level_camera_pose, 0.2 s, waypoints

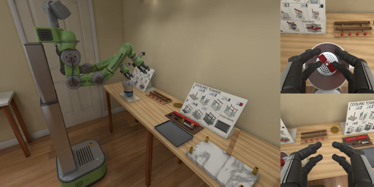R 50 288 1124, 61 74 31, 45 0 -89, 25, tips 19 -21 146, 18 20 146, -18 20 147, -18 -20 147. L -108 435 1402, 47 83 31, 54 1 -84, 33, tips 18 25 147, 18 -24 146, -18 -21 146, -18 21 145. Base. Camera 668, 0 41 91, 100 -1 0
R513572531561574531545500411025t500500500i500500500m500500500r500500500 L473609600547583531554501416033t500500500i500500500m500500500r500500500 B500500500

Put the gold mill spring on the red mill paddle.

R513572531561574530545499411025i500499500 L473605601546583531554501416032m500497501r500502501
